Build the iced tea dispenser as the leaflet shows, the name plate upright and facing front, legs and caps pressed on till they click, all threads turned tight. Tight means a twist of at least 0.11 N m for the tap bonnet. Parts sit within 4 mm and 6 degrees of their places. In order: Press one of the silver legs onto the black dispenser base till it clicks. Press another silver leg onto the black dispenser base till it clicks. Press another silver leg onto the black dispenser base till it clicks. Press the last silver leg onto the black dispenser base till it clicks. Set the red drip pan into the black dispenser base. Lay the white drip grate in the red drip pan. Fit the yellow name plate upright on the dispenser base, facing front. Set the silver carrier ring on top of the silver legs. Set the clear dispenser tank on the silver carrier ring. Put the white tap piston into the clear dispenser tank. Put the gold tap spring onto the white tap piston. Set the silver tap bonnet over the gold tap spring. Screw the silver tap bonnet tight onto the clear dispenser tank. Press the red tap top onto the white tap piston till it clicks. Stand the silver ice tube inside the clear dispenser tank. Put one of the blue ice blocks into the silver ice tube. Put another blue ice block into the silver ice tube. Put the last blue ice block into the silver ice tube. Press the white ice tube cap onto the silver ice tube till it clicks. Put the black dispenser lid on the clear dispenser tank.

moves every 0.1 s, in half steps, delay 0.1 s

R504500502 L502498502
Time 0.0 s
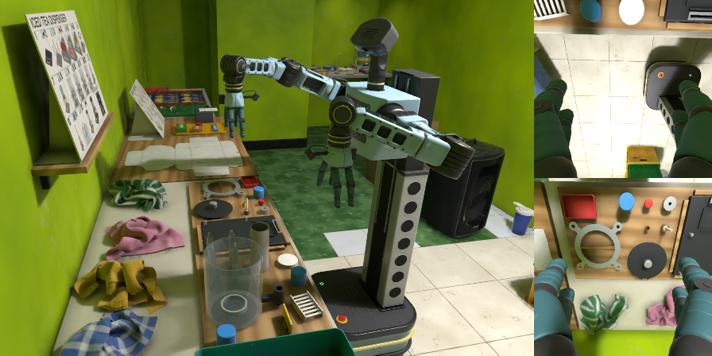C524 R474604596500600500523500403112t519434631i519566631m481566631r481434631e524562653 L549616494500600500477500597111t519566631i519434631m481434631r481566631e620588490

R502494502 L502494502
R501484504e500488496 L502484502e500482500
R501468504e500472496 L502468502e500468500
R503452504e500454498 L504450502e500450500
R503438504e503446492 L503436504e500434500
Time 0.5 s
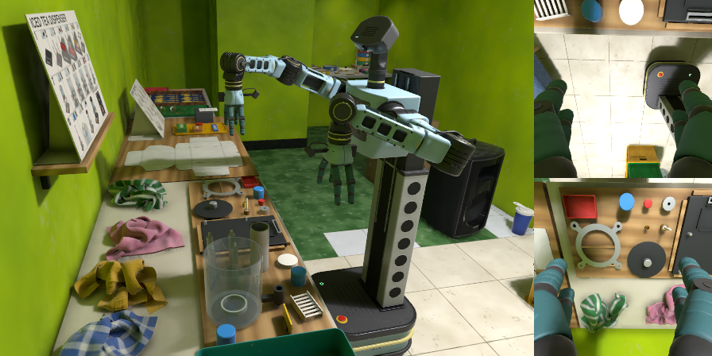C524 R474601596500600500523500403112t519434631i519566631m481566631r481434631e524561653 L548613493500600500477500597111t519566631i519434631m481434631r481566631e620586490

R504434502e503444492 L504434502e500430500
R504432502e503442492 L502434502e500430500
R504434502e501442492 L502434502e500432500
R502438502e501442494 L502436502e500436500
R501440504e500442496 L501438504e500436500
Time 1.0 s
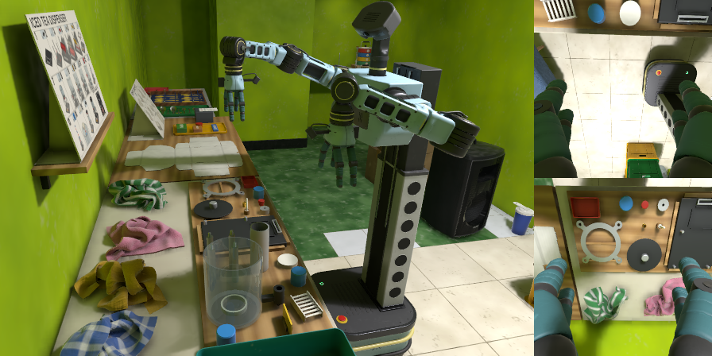C524 R474588596500600500523500403112t519434631i519566631m481566631r481434631e524549652 L548601493500600500477500597111t519566631i519434631m481434631r481566631e620574490

R501438504e500442496 L501436504e500434500
R503438504e500440496 L502438502e500434500
R504440502e500442496 L504438502e500436500
R504446502e500442498 L504444502e500442500
R504456502e498448500 L504454502e500452500
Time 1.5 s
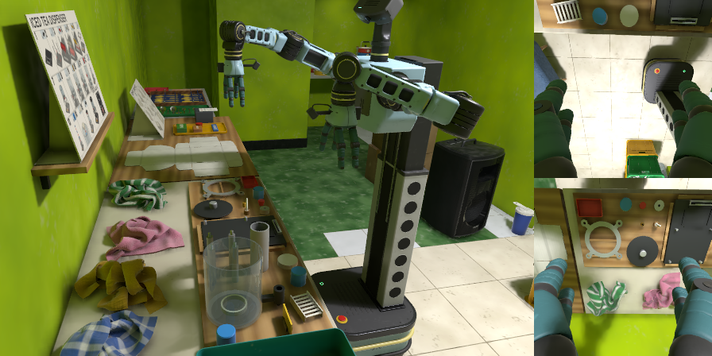C524 R474576596500600500523500403112t519434631i519566631m481566631r481434631e524537652 L548588493500600500477500597111t519566631i519434631m481434631r481566631e620562490

R501470504e498466500 L502470502
R501484504
hold
hold
hold
hold
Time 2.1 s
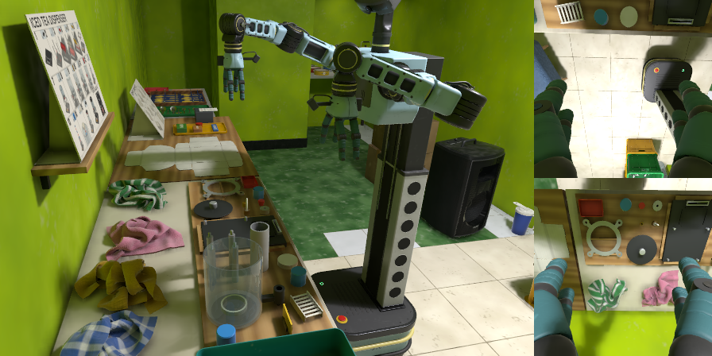C524 R474572596500600500523500403112t519434631i519566631m481566631r481434631e524530653 L548584493500600500477500597111t519566631i519434631m481434631r481566631e620556490

B501501500
B503507500
B508516500
B514526499
B519536499
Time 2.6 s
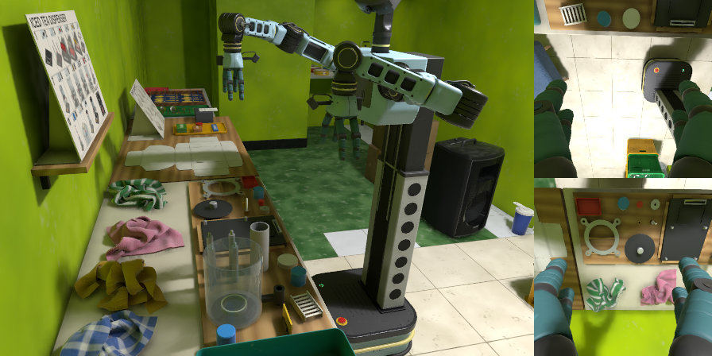C524 R473571593500600500522500403112t519434631i519566631m481566631r481434631e523530649 L548583490500600500477500597111t519566631i519434631m481434631r481566631e619556487

B523544499
B526550499
B529554499
B530556499
B530557499
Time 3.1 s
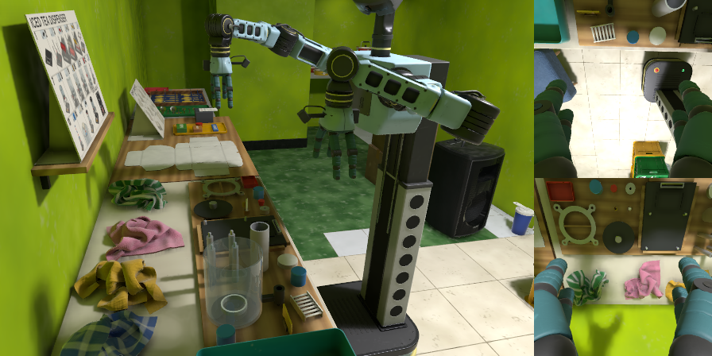C524 R466572564500600500522500402112t519434631i519566631m481566631r481434631e516530624 L539584461500600500478500597111t519566631i519434631m481434631r481566631e612556461

B529555499
B527552499
B524547499
B521540499
B517532499
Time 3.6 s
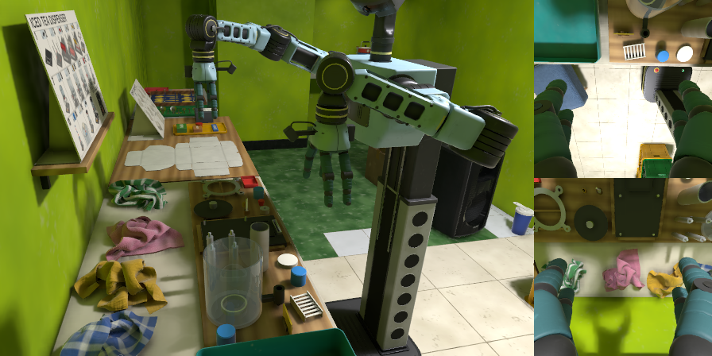C524 R457572534500600501522500402112t519434631i519566631m481566631r481434631e508530594 L531584431500600500478500598111t519566631i519434631m481434631r481566631e603556430

B512522500
B506512500
hold
hold
hold
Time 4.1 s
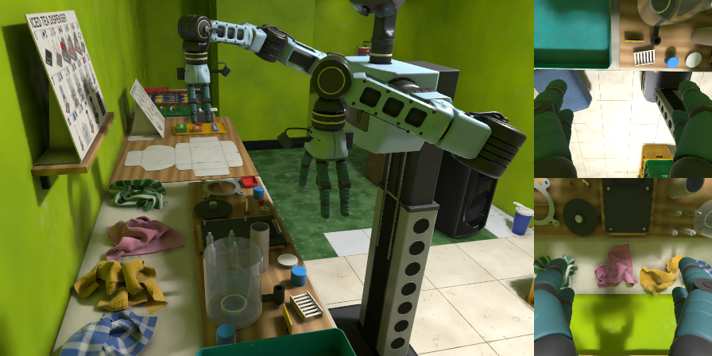C524 R455572526500600500522500402112t519434631i519566631m481566631r481434631e505530584 L528584423500600500478500598111t519566631i519434631m481434631r481566631e600556419

hold
hold
hold
hold
hold
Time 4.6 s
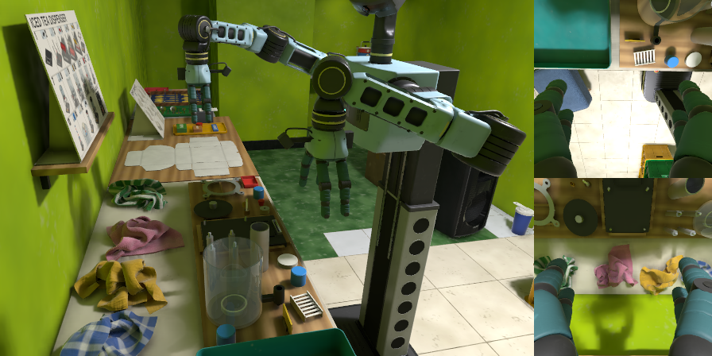C524 R455572526500600500522500402112t519434631i519566631m481566631r481434631e505530583 L528584423500600500478500598111t519566631i519434631m481434631r481566631e600556419

hold
L503498504
hold
hold
L502500502
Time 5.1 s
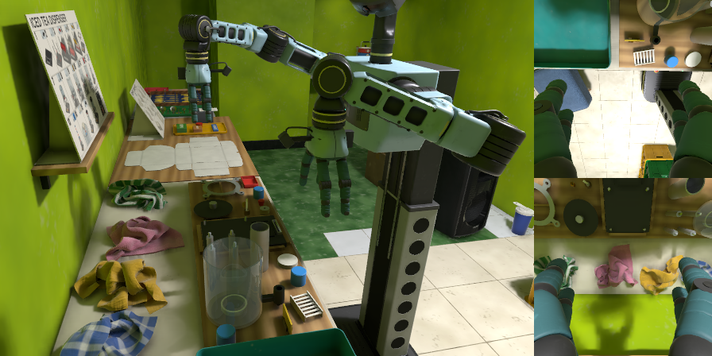C524 R455572526500600500522500402112t519434631i519566631m481566631r481434631e505530583 L529584423500600500478500598111t519566631i519434631m481434631r481566631e600556419

L501504504502498500500
L497512506506496501500
L493524509512494503500e496522500
Re501502494 L486536516518492504500e492534501
L476548527524490505500e486546500
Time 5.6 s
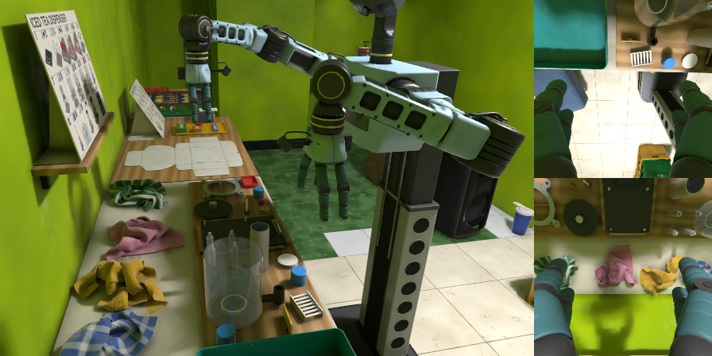C524 R455572526500600500522500402112t519434631i519566631m481566631r481434631e505530583 L528586424499600504476496597111t519566631i519434631m481434631r481566631e600557419

L465558540528490505500e473554503
L450564558530492506500e461562505
L434566579532496504500e445564507
L419562603530502504500e424560511
L408554624528508501500e407552515
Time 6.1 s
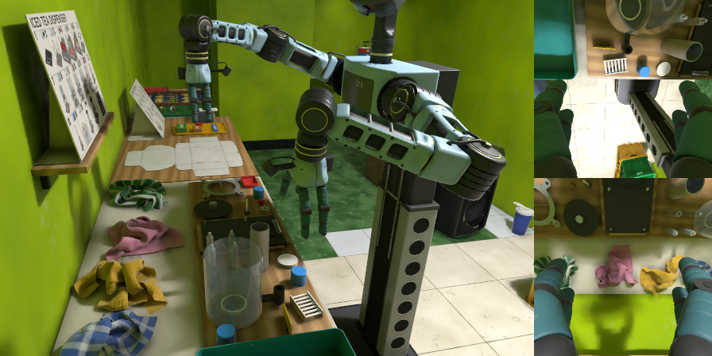C524 R455572526500600500522500402112t519434631i519566631m481566631r481434631e505530583 L519598434496597523471477593111t519566631i519434631m481434631r481566631e595568420

L402542643522514501500e391538521
L402530655514518500500e376520527
L408518662506522501500e373498531
L416510657496524500500e371476536
L430504644486524500500e380454538
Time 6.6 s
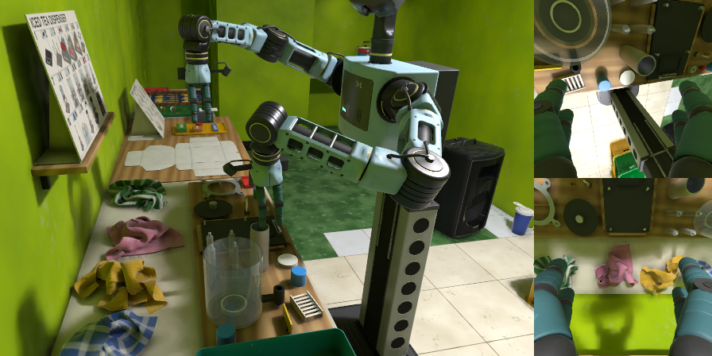C524 R455572526500600500522500402112t519434631i519566631m481566631r481434631e505530583 L499606462500594535480466592111t519566631i519434631m481434631r481566631e574575424

L442500626476522501500e388440543
L451498601469518504500e400426544
L460496576467514506500e416424544
L467496552465510506500e433420540
L472494531467506506500e449428538
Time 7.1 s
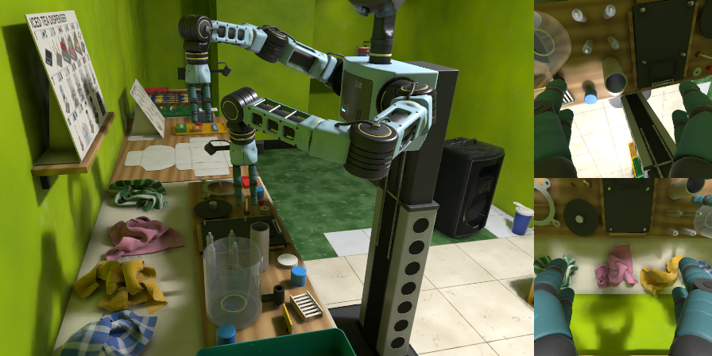C524 R455572526500600500522500402112t519434631i519566631m481566631r481434631e506530583 L488607483504598518494482598111t519566631i519434631m481434631r481566631e552564432

L478494517471504507500e462440532
Re499502496 L483494506477502507500e475452525
Le484470516
L496498501492500503500
hold
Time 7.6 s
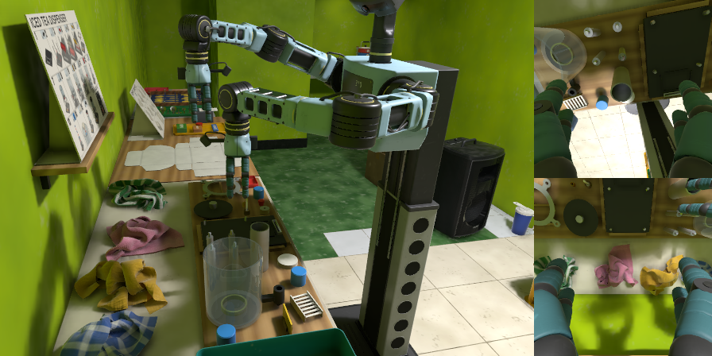C524 R455572526500600500522500402112t519434631i519566631m481566631r481434631e505530583 L484606486500600501496499600111t519566631i519434631m481434631r481566631e544552438

L502498502
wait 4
L504498502
hold
hold
L504496502
hold
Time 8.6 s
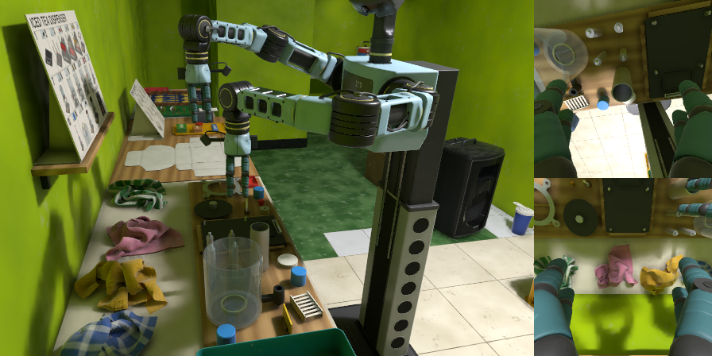C524 R455572526500600500522500402112t519434631i519566631m481566631r481434631e505530583 L484606486500600500496500600111t519566631i519434631m481434631r481566631e544551438

hold
hold
L502512502t500494500i500506500m500506500r500494500
L502528502t500488500i500512500m500512500r500488500
L502550502t500488500i500512500m500512500r500488500
L502568502t500489500i500511500m500511500r500489500
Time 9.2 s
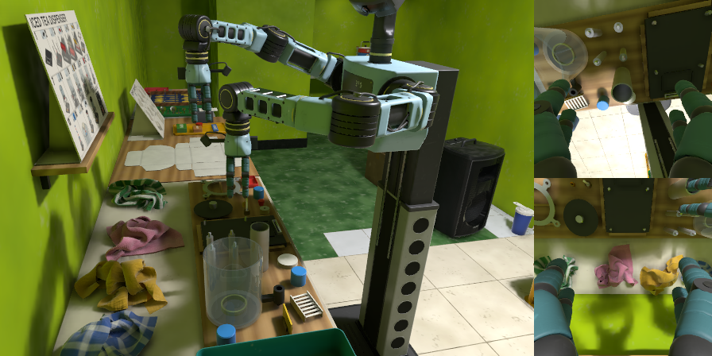C524 R455572526500600500522500402112t519434631i519566631m481566631r481434631e505530583 L484607486500600500496500600104t519560631i519439631m481439631r481560631e544552438

L502590502t500489500i500511500m500511500r500489500
L504604502t500489500i500511500m500511500r500489500
L504604502500502502500t500489500i500511500m500511500r500489500
L504596502t500489500i500511500m500511500r500489500
L502576502t500489500i500511500m500511500r500489500
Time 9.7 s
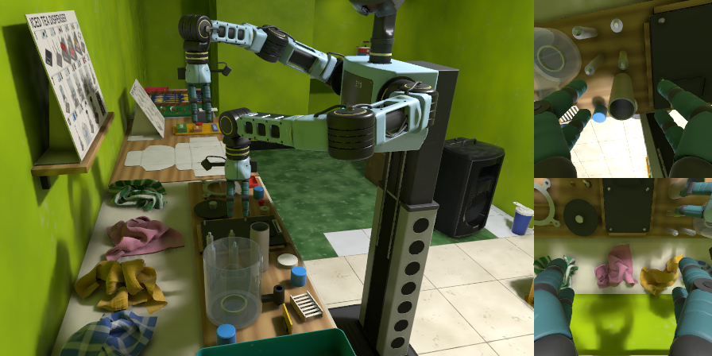C524 R455572526500600500522500402112t519434631i519566631m481566631r481434631e505530583 L484625486501600500496500600069t519542631i519456631m481456631r481544631e543559439

L502558502t500488500i500511500m500511500r500489500
L502534502t500488500i500512500m500512500r500488500
Lt500494500i500512500m500512500r500488500
Lt500495500i500506500m500506500r500494500
Lt500498499i500502499m500502499r500498499
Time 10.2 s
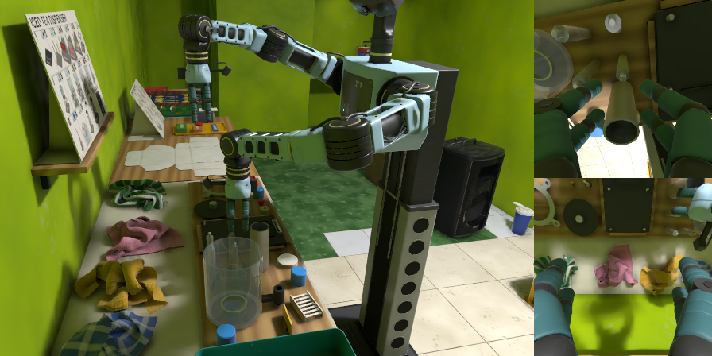C524 R455572526500600500522500402112t519434631i519566631m481566631r481434631e505530583 L484636486500600500497500600035t519525631i519473632m481473632r481527632e543564440

Lt500491498i500510497m500510497r500490497
Lt500499500i500502500m500502500r500498500
Lt500495499i500510498m500510498r500490498
Lt500503501i500498501m500498501r500502501
L502502500
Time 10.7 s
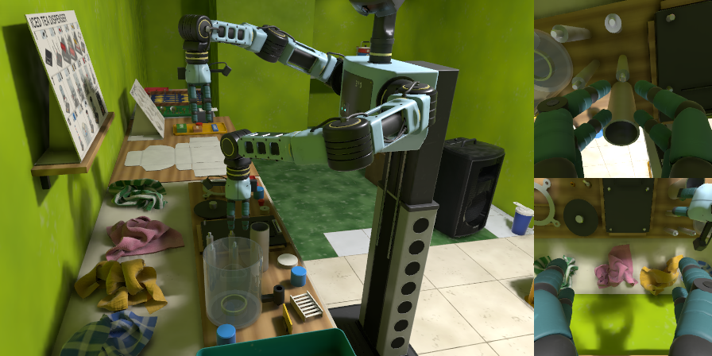C524 R455572526500600500522500402112t519434631i519566631m481566631r481434631e505530583 L484636486500600500497500600022t519519631i519480630m481480630r481520630e543564440

L502514500
L504530500
L504548502
L504562502e490524515
L502562502e490522515
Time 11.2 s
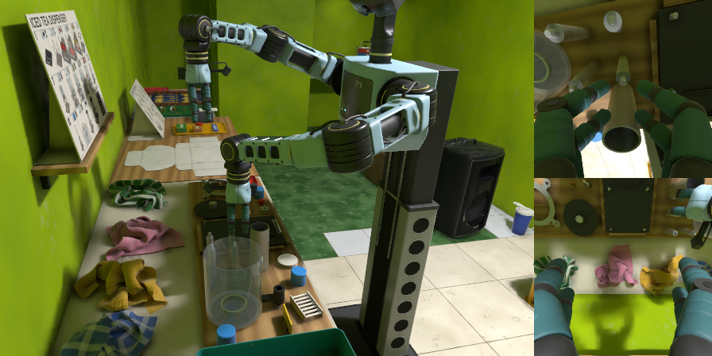C524 R455572526500600500522500402112t519434631i519566631m481566631r481434631e505530583 L484639486500600500497500600027t519522631i519478631m481478631r481522631e543566440

L502552502
L502532502500500500500
L502516500t500494500i500506500m500506500r500494500
Li500510500m500510500r500490500
L502502500t500494500i500505500m500505500r500495500
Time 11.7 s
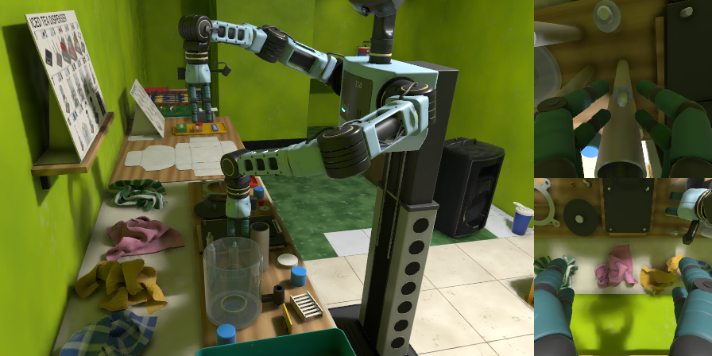C524 R455572526500600500522500402112t519434631i519566631m481566631r481434631e505530583 L484649486500600500497500600025t519520631i519479631m481479631r481521631e542569442

L502502502t500494500i500505500m500505500r500495500
Lt500497499i500504499m500503499r500497499
Lt500494497i500511496m500509496r500491496
Lt500491496i500517493m500514494r500486494
Li500517492m500512494r500488494
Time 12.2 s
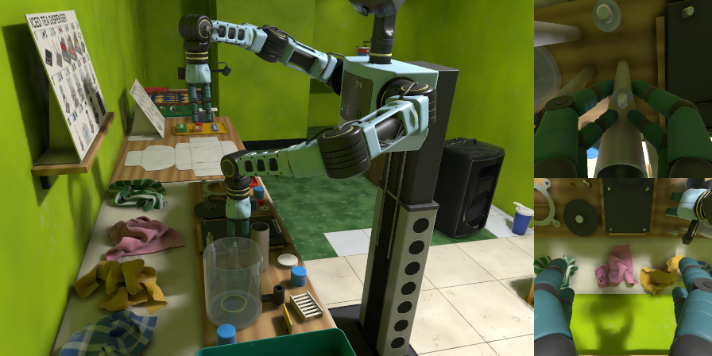C524 R455572526500600500522500402112t519434631i519566631m481566631r481434631e505530583 L484650486500600500497500600013t519515631i519485631m481489630r481511630e542569442

L502496500t500489496i500517493m500509496r500491496
L502486500
L502472502
L502452502
L503432504
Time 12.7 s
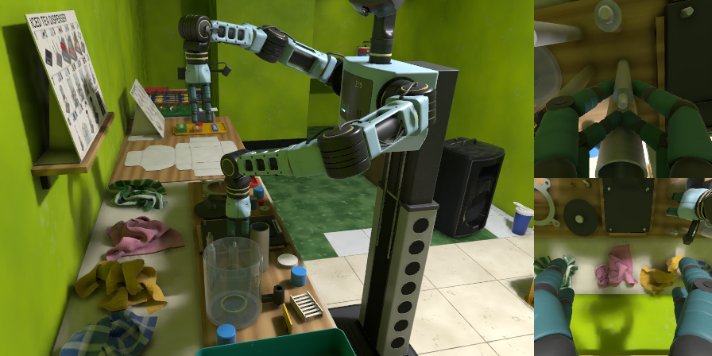C524 R455572526500600500522500402112t519434631i519566631m481566631r481434631e505530583 L484649486500600500497500600012t519514631i519486631m481494628r481506628e542568442

L504410519
L508396537
L510402570
L514420600
L517450627
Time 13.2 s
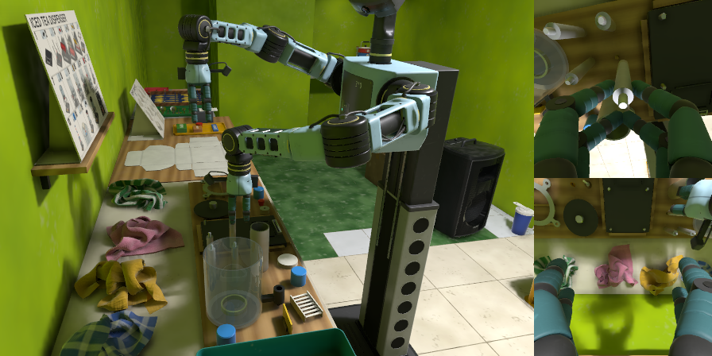C524 R455572526500600500522500402112t519434631i519566631m481566631r481434631e505530583 L485632490500600500497500600012t519514631i519486631m481494628r481506628e541562441

L519476639
L520496646
L520506648
L520510648
L520512646
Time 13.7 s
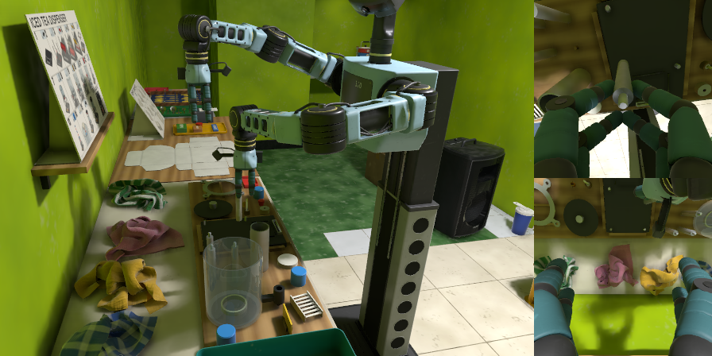C524 R455572526500600500522500402112t519434631i519566631m481566631r481434631e506530583 L488627517500600500497500600012t519514631i519486631m481494628r481506628e531561455

L519516637
L517520623
L513528590
L509532556
L507526525
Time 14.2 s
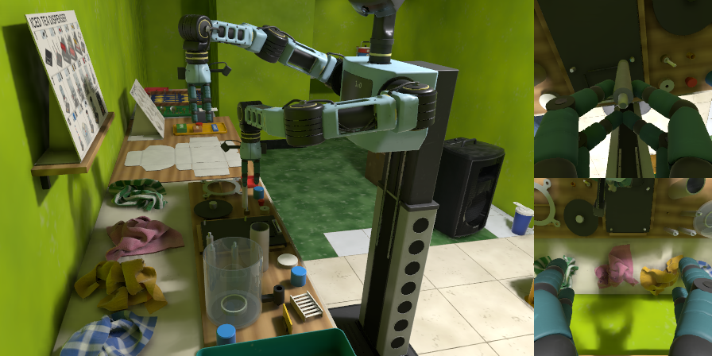C524 R455572527500600500522500402112t519434631i519566631m481566631r481434631e506530583 L491631543501600500497501600012t519514631i519486631m481494628r481506628e524564475

L505516509
hold
hold
hold
hold
hold
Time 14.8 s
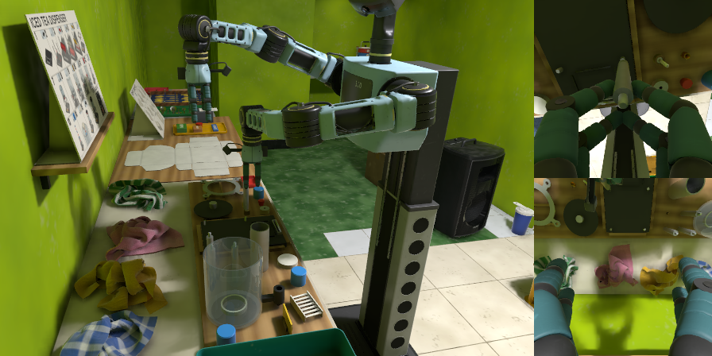C524 R455572526500600500522500402112t519434631i519566631m481566631r481434631e505530583 L491634546500600500497500600012t519514631i519486631m481494628r481506628e524566478

hold
L500498498
hold
hold
L502498498
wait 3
L504514500498500502500
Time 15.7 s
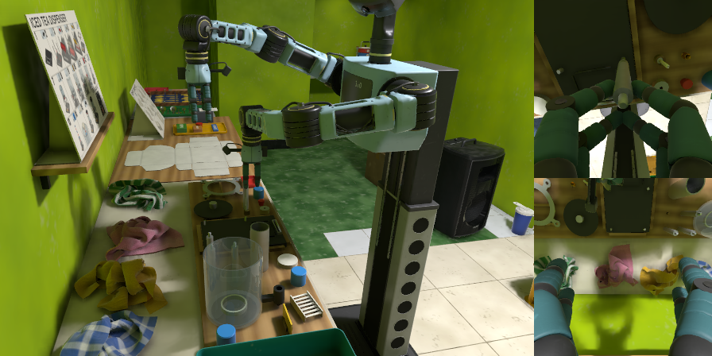C524 R455572526500600500522500402112t519434631i519566631m481566631r481434631e505530583 L491634546500600500497500600012t519514631i519486631m481494628r481506628e524566478

L504528500
L504538502
L504536500
L502530500
L502524500
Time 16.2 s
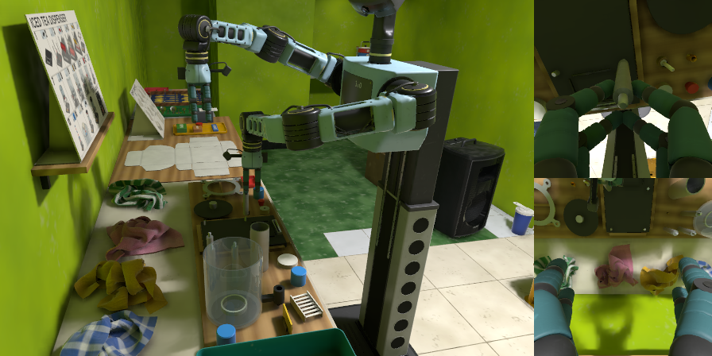C524 R455572526500600500522500402112t519434631i519566631m481566631r481434631e505530583 L491640546500600499497501600012t519514631i519486631m481494628r481506628e524568479

L502520500
L504520500
hold
hold
hold
